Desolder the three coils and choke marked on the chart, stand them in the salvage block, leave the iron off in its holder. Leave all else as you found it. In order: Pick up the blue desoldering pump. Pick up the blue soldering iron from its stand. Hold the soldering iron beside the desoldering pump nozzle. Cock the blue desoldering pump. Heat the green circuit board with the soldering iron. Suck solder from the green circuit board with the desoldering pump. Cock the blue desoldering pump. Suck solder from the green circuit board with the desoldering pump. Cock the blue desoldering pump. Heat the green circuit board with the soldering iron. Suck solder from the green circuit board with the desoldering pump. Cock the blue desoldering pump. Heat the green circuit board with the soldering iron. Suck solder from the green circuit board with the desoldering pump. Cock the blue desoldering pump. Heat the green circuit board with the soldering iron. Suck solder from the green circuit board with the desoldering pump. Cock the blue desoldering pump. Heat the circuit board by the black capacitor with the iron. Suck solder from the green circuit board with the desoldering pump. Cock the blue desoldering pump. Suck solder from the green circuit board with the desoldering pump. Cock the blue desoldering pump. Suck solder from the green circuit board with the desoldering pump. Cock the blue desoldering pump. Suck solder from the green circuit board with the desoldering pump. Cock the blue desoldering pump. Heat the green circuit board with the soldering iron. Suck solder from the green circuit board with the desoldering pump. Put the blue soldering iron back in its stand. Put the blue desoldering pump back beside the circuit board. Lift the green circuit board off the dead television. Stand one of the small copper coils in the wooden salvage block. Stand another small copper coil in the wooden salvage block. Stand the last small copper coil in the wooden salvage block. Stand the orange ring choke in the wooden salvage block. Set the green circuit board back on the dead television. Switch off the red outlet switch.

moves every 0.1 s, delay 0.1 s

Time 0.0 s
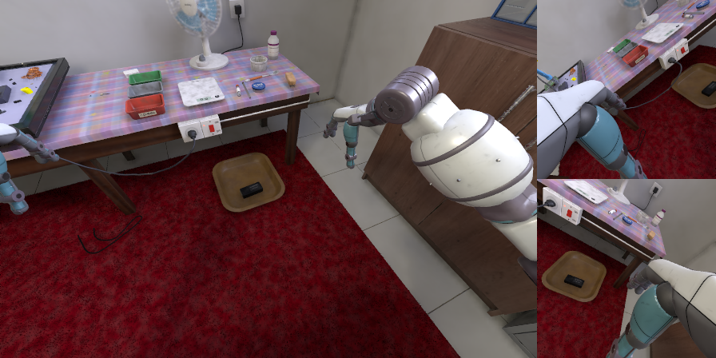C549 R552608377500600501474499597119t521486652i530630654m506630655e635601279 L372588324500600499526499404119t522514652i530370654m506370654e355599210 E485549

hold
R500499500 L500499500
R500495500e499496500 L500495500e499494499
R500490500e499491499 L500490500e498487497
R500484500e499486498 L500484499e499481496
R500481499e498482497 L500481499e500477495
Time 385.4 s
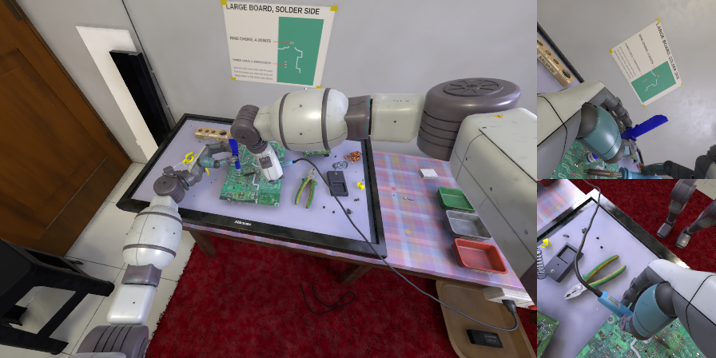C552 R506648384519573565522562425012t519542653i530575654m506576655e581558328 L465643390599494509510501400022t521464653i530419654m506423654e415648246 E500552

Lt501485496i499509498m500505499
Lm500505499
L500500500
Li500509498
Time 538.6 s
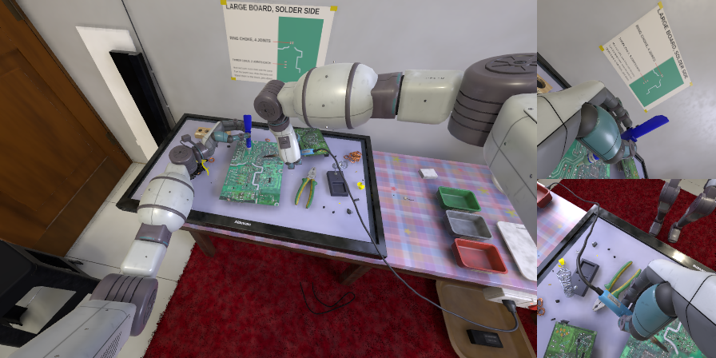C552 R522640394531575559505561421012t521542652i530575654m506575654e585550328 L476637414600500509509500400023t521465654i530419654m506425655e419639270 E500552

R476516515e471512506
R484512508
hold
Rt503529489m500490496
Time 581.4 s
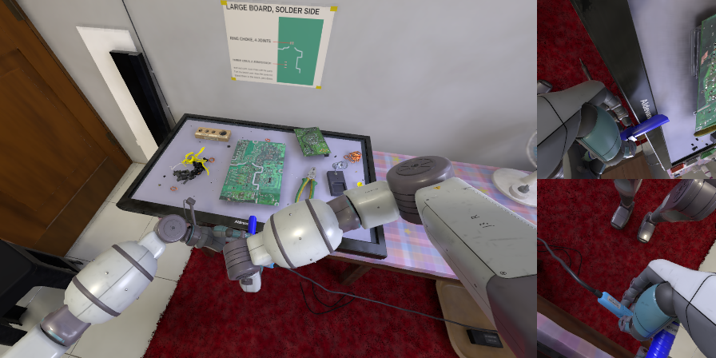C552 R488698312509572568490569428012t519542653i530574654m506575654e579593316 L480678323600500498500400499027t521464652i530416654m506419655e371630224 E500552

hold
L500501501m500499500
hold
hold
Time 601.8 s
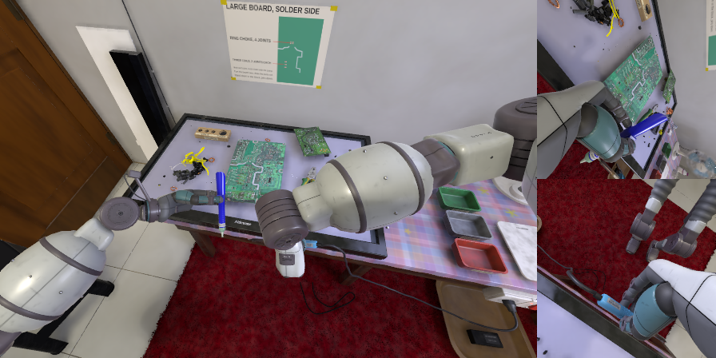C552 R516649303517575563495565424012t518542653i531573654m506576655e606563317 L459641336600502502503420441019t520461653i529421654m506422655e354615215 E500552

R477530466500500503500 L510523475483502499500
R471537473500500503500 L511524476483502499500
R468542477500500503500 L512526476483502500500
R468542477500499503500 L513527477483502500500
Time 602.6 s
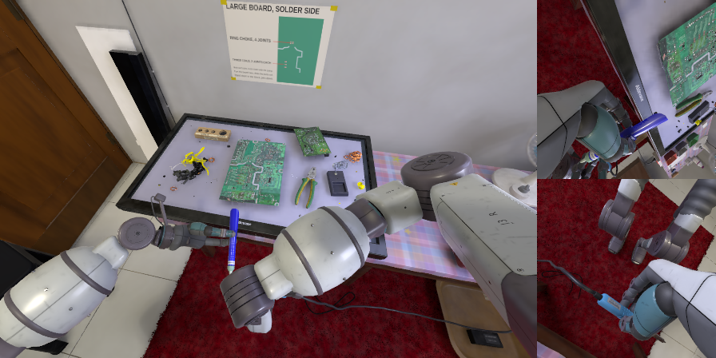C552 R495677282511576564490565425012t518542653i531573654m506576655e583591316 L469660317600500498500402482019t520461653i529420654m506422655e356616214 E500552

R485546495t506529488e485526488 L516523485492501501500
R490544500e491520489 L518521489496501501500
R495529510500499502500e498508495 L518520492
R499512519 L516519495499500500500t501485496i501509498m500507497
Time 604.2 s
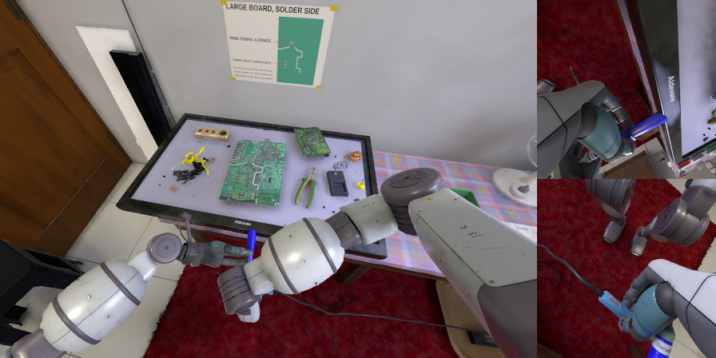C552 R488699293509576565489565425012t520541653i528574654m506575655e578598313 L480678310600501498501400495019t520461653i530421655m505423655e364625216 E500552

R501500517 L500500506496499503500
R500500514 L500500506
R500500513 L500499507
R500500514 L500499511
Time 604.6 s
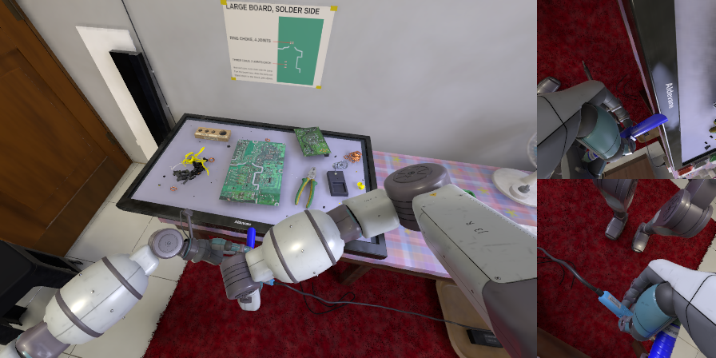C552 R488699299509576565489565425012t520541653i528574654m506575655e579596314 L480678312600504499504400500019t520461653i530421655m505423655e365626218 E500552

R501500517 L500499514
R501501520t504530489 L501499515
R501501521499501500500 L501498516
R501501522e500491505 L500498516
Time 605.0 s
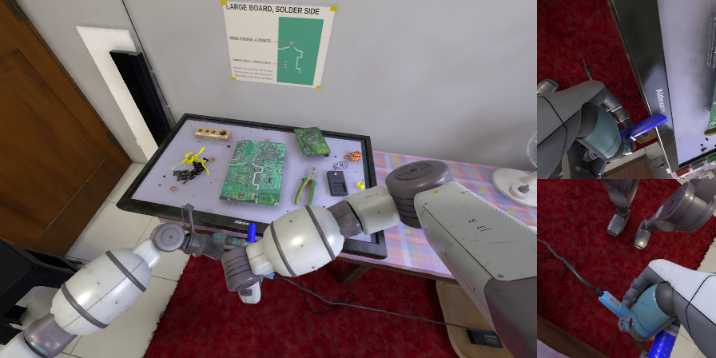C552 R488699305509575566489566426012t519541653i528574654m506575655e579594315 L480678318600504498504400500019t520460653i530420655m505422655e367627222 E500552

R501501521 L500498515t502486496m501509497
R501501519 L501499512
R501501517 L500499509
R502501514 L500499505
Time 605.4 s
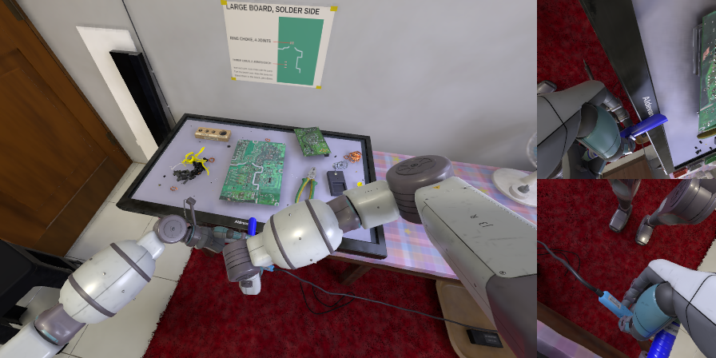C552 R488699310509574567489567427012t519541653i528574654m506575655e579592317 L480678323600504498504400500019t520460653i531420655m506421655e369628226 E500552

R501501512t506530488
L500499501
hold
hold
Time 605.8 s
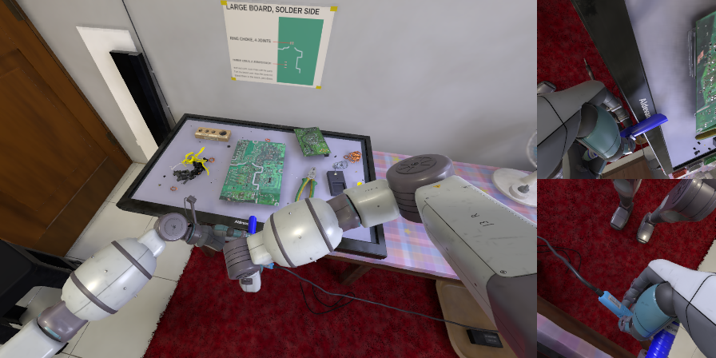C552 R488698312509573568489569428012t519541653i528574654m506575655e579592317 L480678324600504498504400500019t520460653i531420655m506421655e369628226 E500552

hold
L500500501500500499500t502490497i499508498m500507497
L500502500500500498500t501497499i500503499m500503499
L500503499500500497500t500501500i500499500m500499500
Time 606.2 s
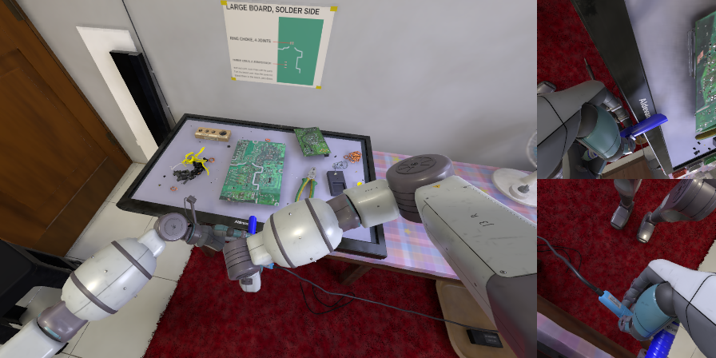C552 R488698312508573568489569428012t520542653i528574654m506575655e579592317 L480678324600503498503400499019t520460653i530419655m505421655e369628226 E500552

L500503499500501497500
Lm500499500
Lt500500499i500500499m500499500
Lt500502500i500498500m500497500
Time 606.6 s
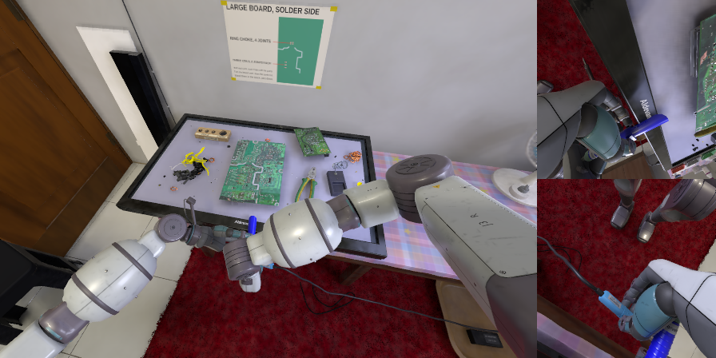C552 R488698312509572569490569428012t520542653i528574654m506575655e578592317 L480678323600500497500400499024t521462653i531417655m506420655e369629226 E500552

Lt500504500i500497500m500496500
Li500497500
Li500500499m500499500
Li500502500
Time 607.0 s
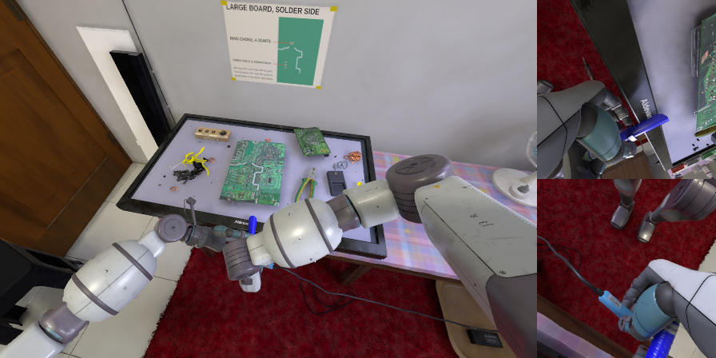C552 R488698312509572569490569428012t520542653i528574654m506575655e578592317 L480678323600500497500400499031t521466653i531413655m506416655e369629226 E500552

L500502501i499503500m500501500
hold
L500502501t501501500
Li500501500
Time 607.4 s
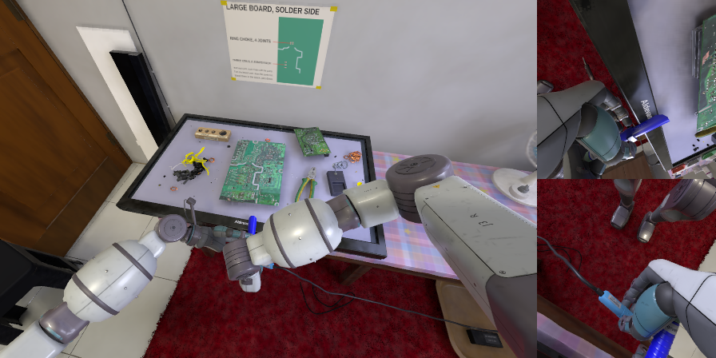C552 R488698312509572568490569428012t520542653i528574654m506575655e578592317 L480679323600500497500400499029t521466653i530417655m506417655e370629226 E500552

hold
hold
Lt500496500i500504500m500505500
L500500501t500495500i500506500m500506500
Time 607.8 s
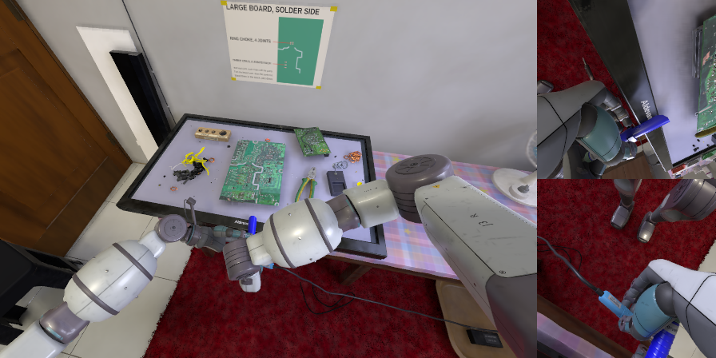C552 R488698312509572569490569428012t520542653i528574654m506575655e578592317 L480679323600500497500400499030t521467653i530417655m506417655e370629226 E500552

Lt500495500i500503500m500506499
Lt500501500i500500499m500506500
Lt500499499i500503499m500501499
Lt500495499i500507499m500501499
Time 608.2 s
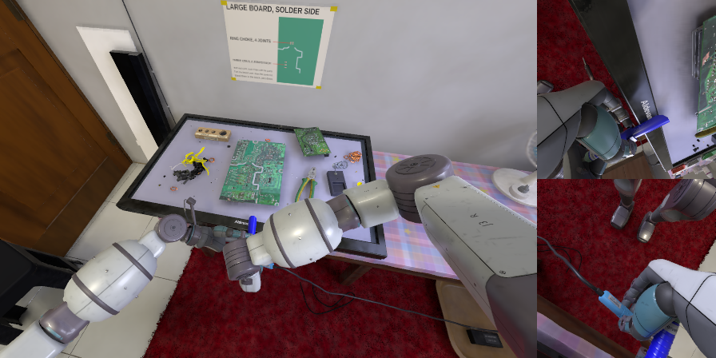C552 R488698312509572568490569428012t520542653i528574654m506575655e578592317 L480679323600500497500400499024t521465654i530418655m505423655e370629226 E500552

Li500506499
hold
hold
L500501501t500497499i500503499
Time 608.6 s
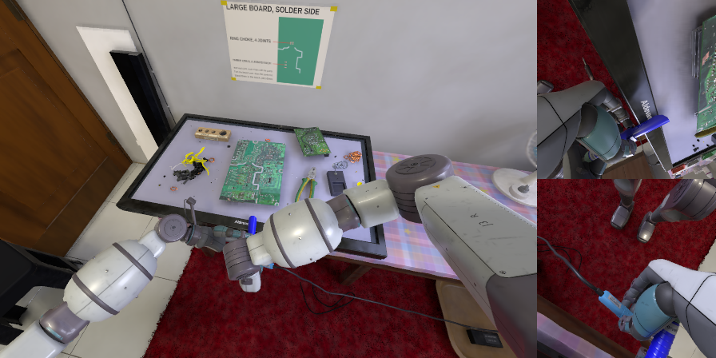C552 R488698312509572568490569428012t520542653i528574654m506575655e578592317 L480679323600500497500400499022t521464653i530421655m505423655e370629226 E500552

Lt500499500i500501500m500501500
Lt500501500i500499500m500499500
hold
Lt500501500m500498500
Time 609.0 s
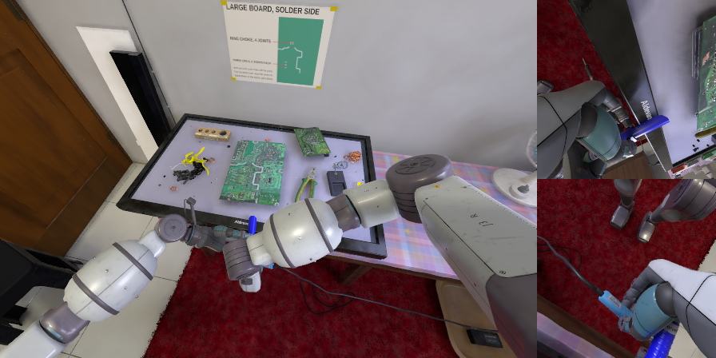C552 R488698312509572568490569428012t520542653i528574654m506575655e578592317 L480679323600500497500400499024t521465653i530419655m505422655e370629226 E500552

Lt500501500i500499500
Lt500503500i500498500m500497500
Lt500503500i500497500m500497500
Lm500497500
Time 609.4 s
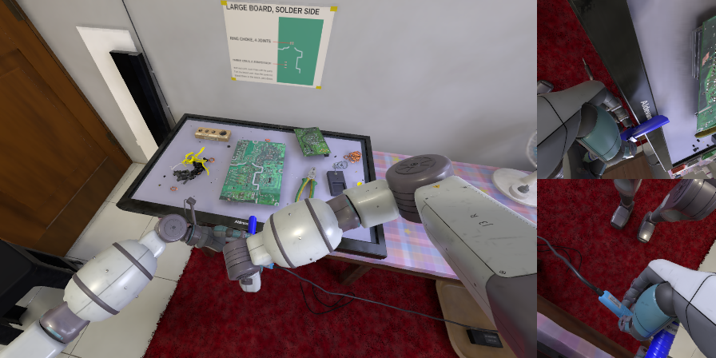C552 R488698312509572568490569428012t520542653i528574654m506575655e578592317 L480679323600500497500400499028t521467653i530417655m505420655e370629226 E500552

Lt501500500i500499500m500497500
Li500501500
hold
hold
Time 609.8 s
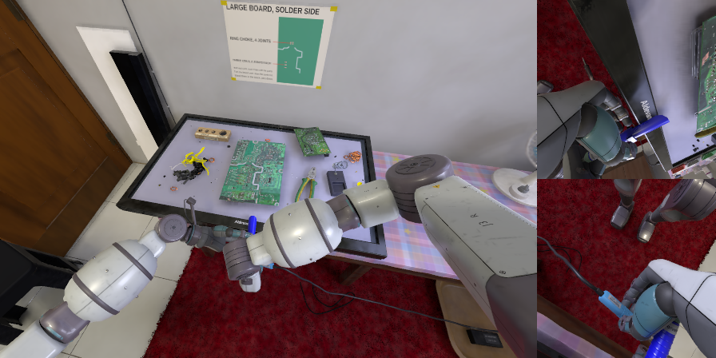C552 R488698312509572568490569428012t520542653i528574654m506575655e578592317 L480679323600500497500400499031t521468653i530416655m505416655e370629226 E500552

hold
Lt500496500i500505500m500504500
Lt500494500i500507500m500506500
Li500507500m500506500
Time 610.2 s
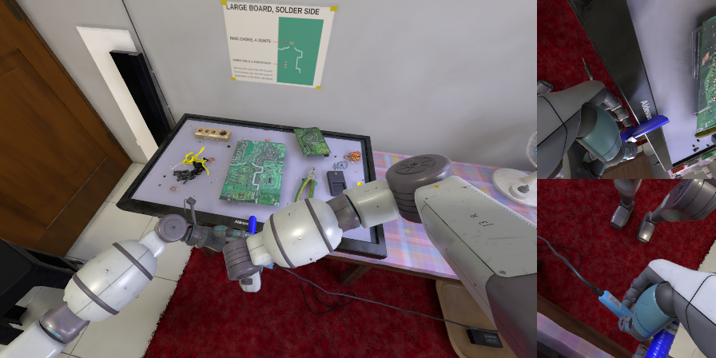C552 R488698312509572568490569428012t520542653i528574654m506575655e578592317 L480679323600500497500400499027t522466653i530419655m505418655e370629226 E500552

L500500501t500500499i500501499m500506500
Lm500506500
Lt500498500i500504499m500501500
Lt500495500i500508499m501501499
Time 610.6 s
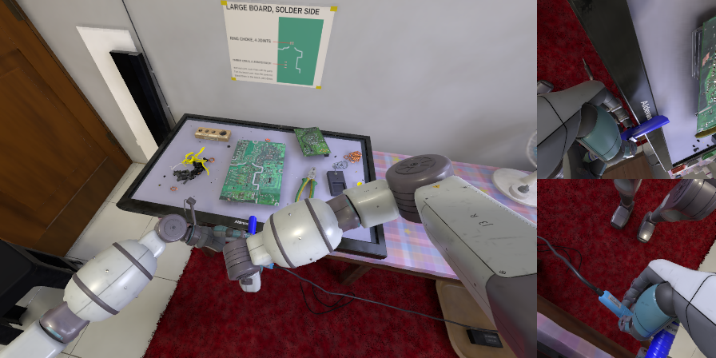C552 R488698312509572568490569428012t520542653i528574654m506575655e578592317 L480679323600500497500400499024t522465653i530419655m505424655e370629226 E500552

hold
hold
Lt500496499m500502499
hold
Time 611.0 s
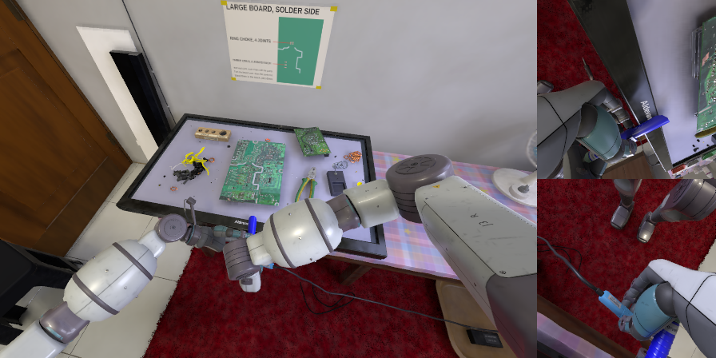C552 R488698312509572568490569428012t520542653i528574654m506575655e578592317 L480679323600500497500400499021t522464654i530422655m506423655e370629226 E500552

Li499504499
hold
hold
hold
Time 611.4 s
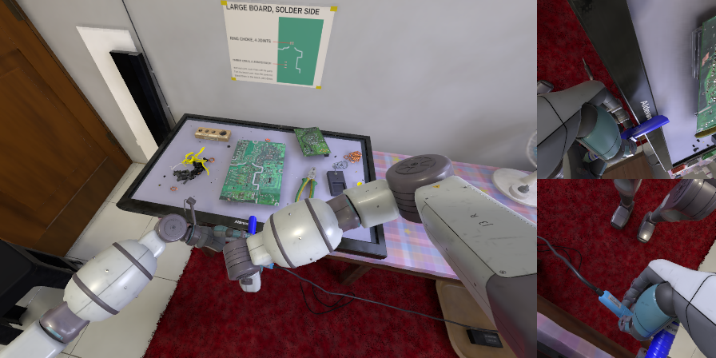C552 R488698312509572568490569428012t520542653i528574654m506575655e578592317 L480679323600500497500400499021t521464653i530421655m506423655e370629226 E500552

hold
L501500501
hold
hold
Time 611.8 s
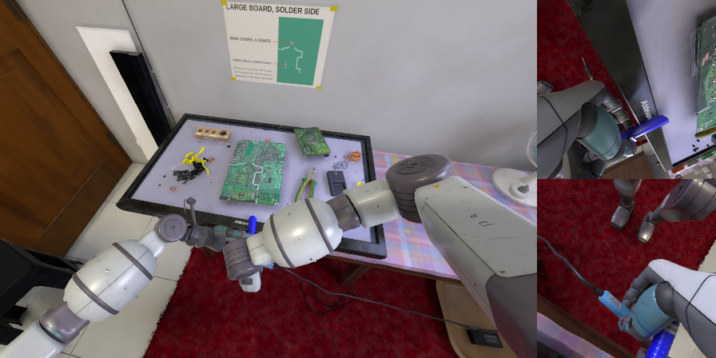C552 R488698312509572568490569428012t520542653i528574654m506575655e578592317 L480679323600500497500400499021t521464653i529421655m506423655e370629226 E500552

L501499501t500498500i500502500m500501500
Lt500501500i500501500m500501500
L501499501i500500499m500499500
L501499501t500501500i500500499
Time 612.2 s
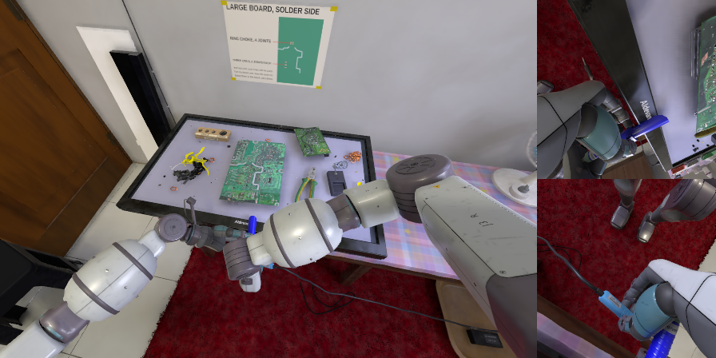C552 R488698312508572568489569428012t520542653i528574654m506575655e579592317 L480679323600500497500400499023t521465654i530420656m506423655e370629226 E500552

Lt500501500m500499500
Lt500502500i500501500m500499500
Lt500505500i500497500m500495500
Lt500503500i500497499m500494499
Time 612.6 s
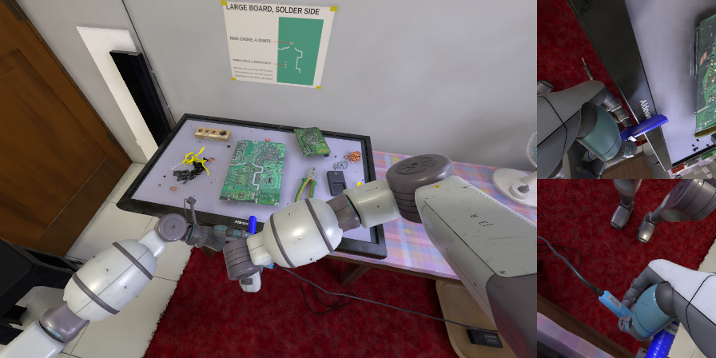C552 R488698312508572568489569428012t520542653i528574654m506575655e579592317 L480678324600500497500400499027t521466654i530417656m506420655e370629226 E500552

Lt500501500m500496499
Lt500494500i500503500m500506500
Lt500493500i500501500m500505500
L500502500t500494500m500505500
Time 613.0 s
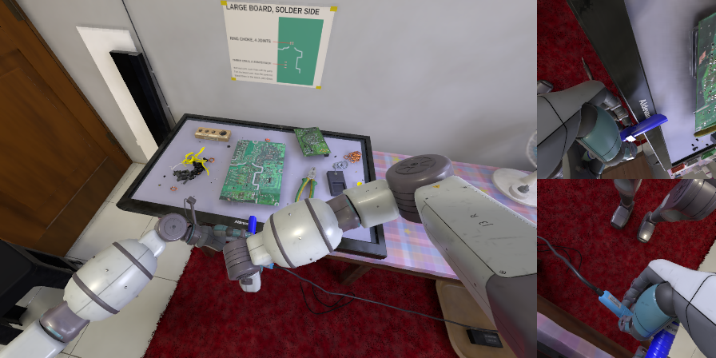C552 R488698312509572568490569428012t520542653i528574654m506575655e578592317 L480678324600500497500400499027t521465654i530416655m506420655e370629226 E500552

Lt500495500m500501500
Lt500498499i500503499
Lt501496498i500504499m500502499
hold
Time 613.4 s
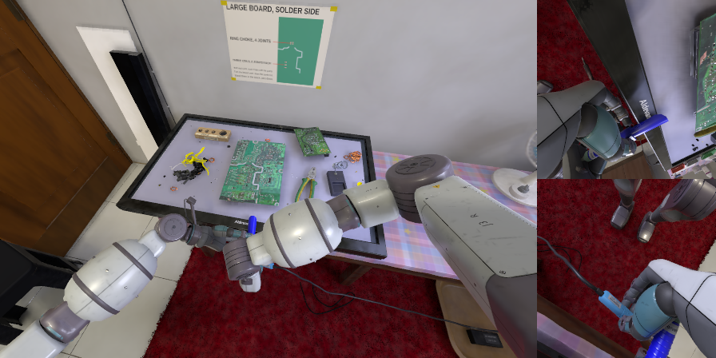C552 R488698312509572569490569428012t520542653i528574654m506575655e578592317 L480678324600500497500400499024t521463654i530416655m506421655e370629226 E500552

Lt500495499
hold
hold
Li500503500
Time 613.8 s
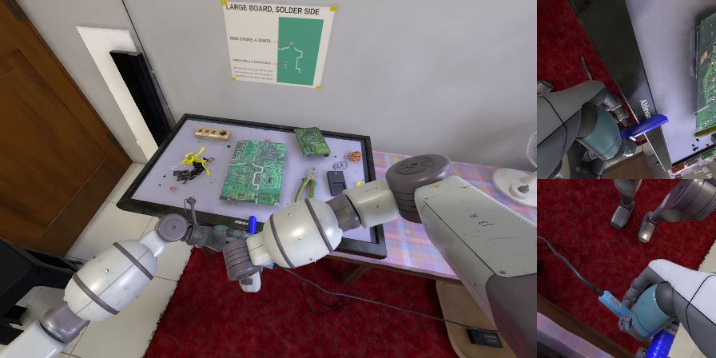C552 R488698312509572569490569428012t520542653i528574654m506575655e578592317 L480678324600500497500400499023t521463653i530417654m506421654e370629226 E500552

R502501508
R502501501
R502501492
R501501486
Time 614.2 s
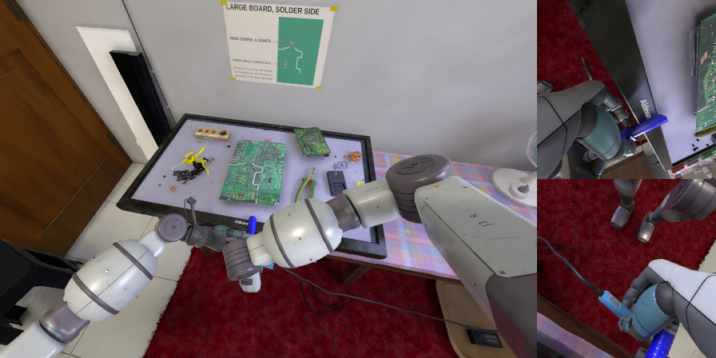C552 R488698311509572568489569428012t520542653i528574654m506575655e579593316 L480678323600500497500400499023t520463653i530418655m506422654e370629226 E500552

R500501483
R500500488
hold
Lt503496499
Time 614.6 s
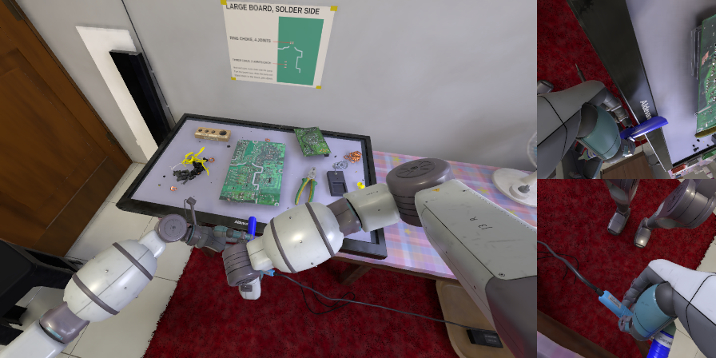C552 R488699305510575565489566426012t520542653i528574654m506575655e579594315 L480679323600500497500400499023t519462653i530418655m506421654e370629225 E500552

hold
hold
hold
R499499490 L500500500
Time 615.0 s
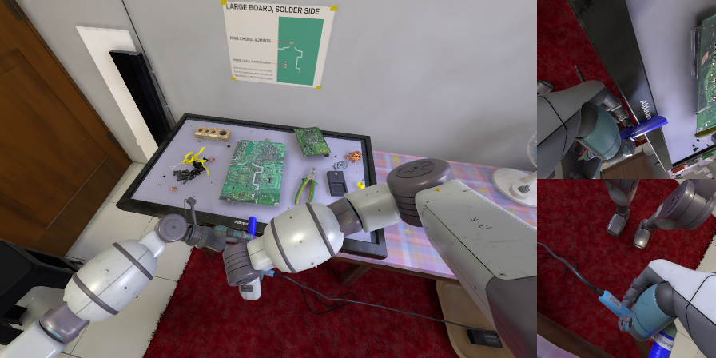C552 R488699305510576565488565425012t520542653i528574654m506575655e579594315 L480679323600500497500400499023t520463653i530418655m506421654e370629225 E500552

R499499480 L500499499
R499499469 L500498498
R501497466 L499495499
R507488466e502503497 L497484500
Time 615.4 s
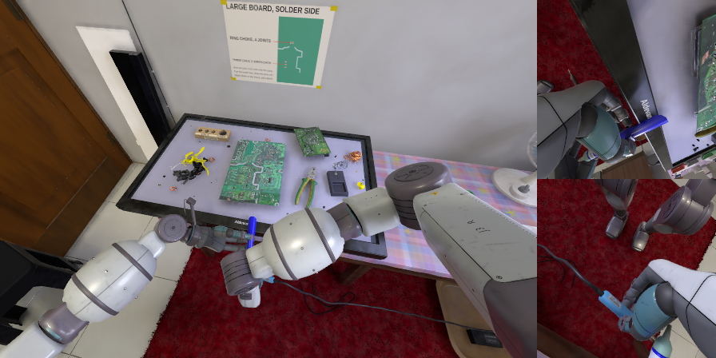C552 R488699297509576564488565425012t520542653i528574654m506575655e578598313 L480678323600500497500400499023t521463653i530418655m506421654e369629225 E500552

R516476473500500499500 L495472501
R523464488500500498500 L493466503501500500500
R527457502499500496500 L493467505503500500500
R529453512499500496500 L492470511510500500500
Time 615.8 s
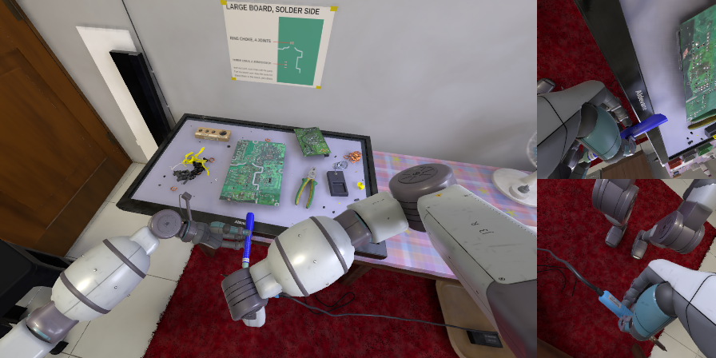C552 R495688288510576565489565425012t520542653i528574654m506575655e585592315 L478668324600501498501400499022t521462653i530418655m506421654e364625226 E500552

R529452513499500495500 L490473515516499500500
R530452514499501495500 L489474517519499500500
R529452514499501495500e524459507 L489474517520499500500
R529454516499500495500 L489475519520499500500
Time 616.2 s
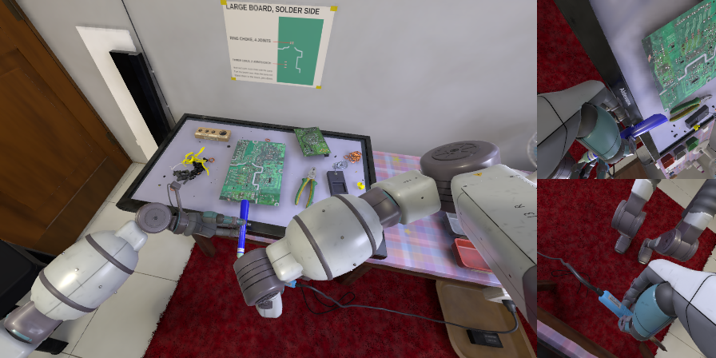C552 R507669293515576563493564424012t520542653i528574654m506575655e596577317 L474657330600502499501403477022t521462653i530418655m506421654e361622224 E500552

R528456518500500495500 L489476519520498500500
R523462525500501495500 L489476519520498499500
R518469532500501496500 L489476519520498500500
R512478543499500496500 L491479523519498500500
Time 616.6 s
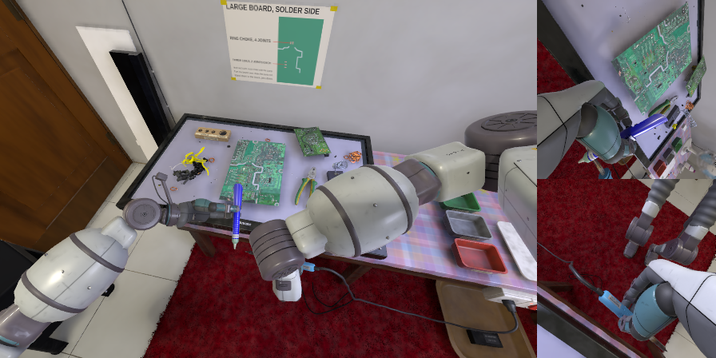C552 R516654299518576563496564423012t520542653i528574654m506575655e604565318 L470648336600502500502411454022t521462653i530418655m506421654e360621222 E500552

R507485551 L493481527519498500500
R504490556500501497500e500477504 L497485535519498499500
R503492557500501497500 L500488543518498500500
R502492558500500497500 L503491548518498500500
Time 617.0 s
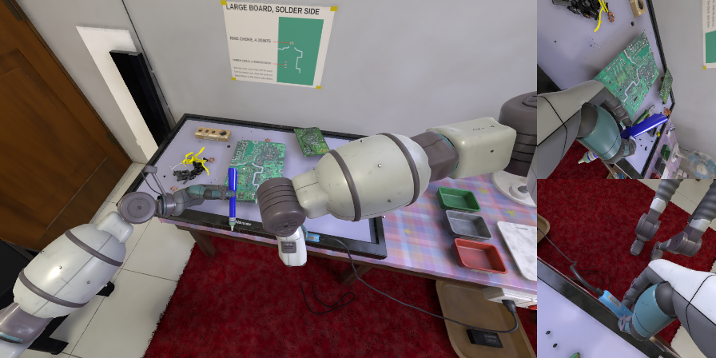C552 R520647321522576562499563423012t520542653i528574654m506575655e607553318 L467640350600502503504429429022t521462653i530418655m506422654e365625226 E500552

R502492557500500498500 L504493551518498500500
R502492557501500498500 L505495552518498500500
R502492556501500498500e491489506 L505495552517498500500
R502493557500500497500e487489508 L505495552517498500500
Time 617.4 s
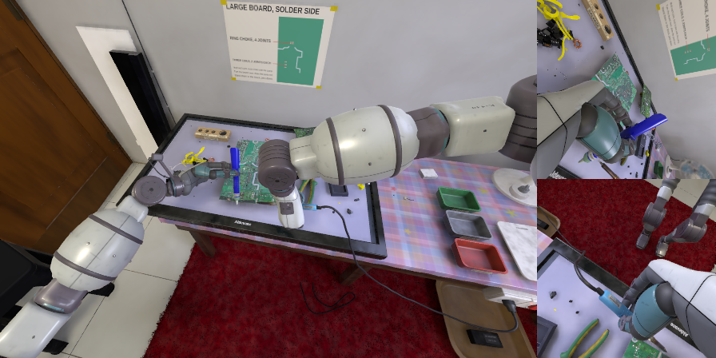C552 R521644343525575561500563422012t520542653i528575654m506574655e605549320 L468637370600502505505449414022t521462653i530418655m506422654e378633238 E500552

R502492557e486490508 L505495552518498500500
R502493557500499498500e484494508 L505495552518497500500
R503492557501499498500e483494508 L505495552518497500500
R502492557501500497500e480495509 L506495552517498501500
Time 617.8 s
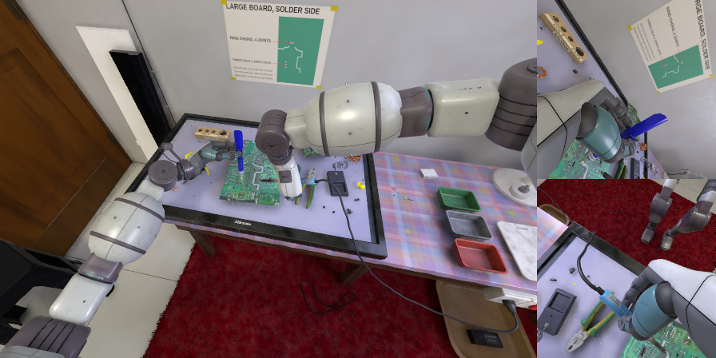C552 R522641366527575560503562421012t521542653i528575654m506574654e599546323 L470635391600500507507472404022t521462653i530418655m506422654e394638252 E500552

R502493555e479497509 L506496551517498501500
R498496552500499498500e475500510 L505500546516498500500
R494500546500499498500t503529489i501481493e473503509 L504504538513498500500
R486507535e468507510 L502512523507498500500
